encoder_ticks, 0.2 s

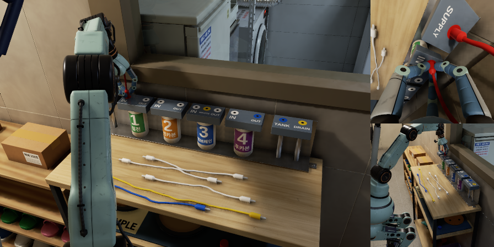R joints -32 27 57 -20 75 34, 582 262 172, 24 -10 -97, 97 2 24, 11, tips 0 -14 146, 10 7 146, -12 8 146. Torso joints 53. Base. Camera -277 -303 718, 76 31 -57, 34 -94 -5
1688,2361,2700,1823,2902,2433,11,0,-14,146,10,7,146,-12,8,146,53,0,0,2048

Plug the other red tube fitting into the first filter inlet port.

1687,2361,2699,1821,2904,2434,17,0,-17,145,13,9,144,-15,10,145,53,0,0,2048
